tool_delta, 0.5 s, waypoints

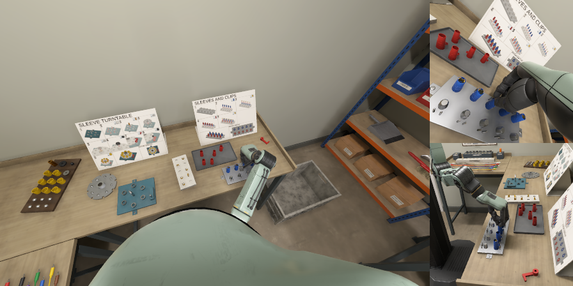R 176 806 497, 4 100 8, -23 -6 97, 0, tips 20 47 149, 31 63 151, 8 62 150, -13 50 75. Base. Head -17 52. Camera 884, 0 79 62, 100 0 0

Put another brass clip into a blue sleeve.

R498500500501507500500t501504499i499497499m500497499r500500499 B500500500
